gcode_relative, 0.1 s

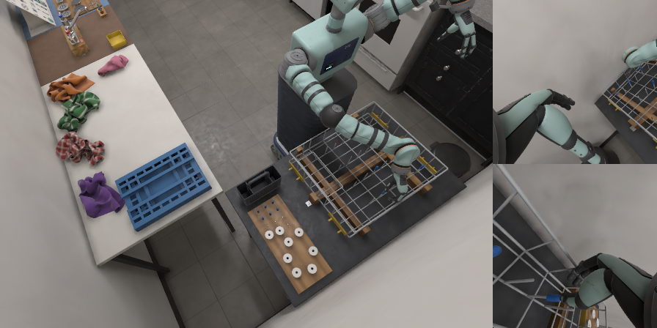R 694 -201 1005, -9 -34 -94, 96 -26 0, 21, tips 13 22 105, 20 56 106, 5 56 105. L 438 152 1366, 0 0 -100, -100 0 0, 81, tips 13 10 103, 18 -89 104, 3 -90 105. Base. Camera 773 -806 2101, -42 16 -89, 52 85 -10

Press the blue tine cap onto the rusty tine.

T1 G91 G1 X0.3 Y0.3 Z-3.6 A0.0 B0.0 C0.0 S20.3
T2 G91 G1 X-0.4 Y0.1 Z0.1
